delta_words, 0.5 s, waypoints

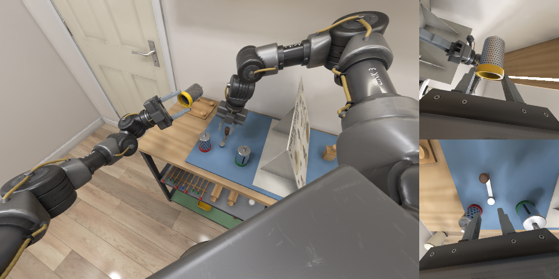R 69 505 469, -16 99 1, 93 16 -33, 37. L -96 358 468, 90 -35 25, -41 -87 28, 58. Base. Camera 629, 0 77 63, 100 0 0

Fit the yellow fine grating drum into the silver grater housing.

R left 7 down 79 near 5 tipaway 1 cw 2 tipright 4 L right 0 tipaway 0 close 10 B500500500
